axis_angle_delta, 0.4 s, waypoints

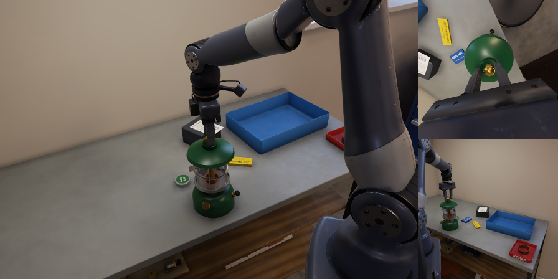R 462 -184 254, -1 0 -100, -48 88 1, 34. Base. Camera 232 449 710, 28 -77 -57, -95 -31 -6

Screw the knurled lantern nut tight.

position: -0.1 0.1 0.0; rotation: 0.00 -0.01 1.00 50.6
base: 0.0 0.0 0.0
